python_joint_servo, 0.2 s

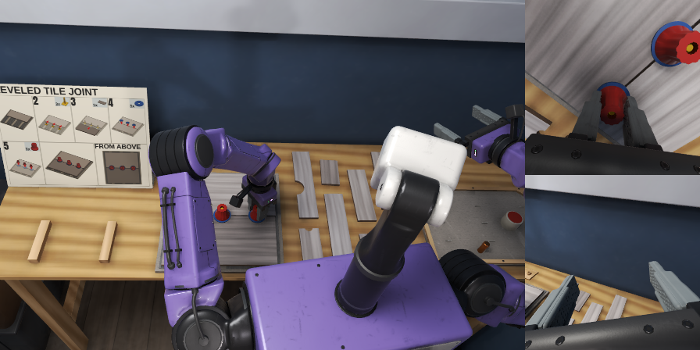R joints 147 122 77 144 61 76 -17, 416 -376 392, 94 16 -29, 22 -95 21, 94. L joints 129 4 33 102 125 49 157, 466 65 50, 0 0 -100, 90 43 0, 31. Torso joints 732. Base. Camera -183 236 1048, 60 -16 -78, -19 -98 6
right.servo_j([2.571, 2.133, 1.339, 2.509, 1.062, 1.327, -0.288])
right.gripper.move(0.094)
left.servo_j([2.260, 0.062, 0.572, 1.777, 2.175, 0.852, 2.737])
left.gripper.move(0.031)
torso.move(0.732)
base.move(0.000, 0.000, 0.000)

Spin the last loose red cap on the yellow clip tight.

right.servo_j([2.571, 2.132, 1.337, 2.509, 1.061, 1.326, -0.287])
left.servo_j([2.266, 0.054, 0.564, 1.777, 2.194, 0.845, 2.824])
left.gripper.move(0.024)
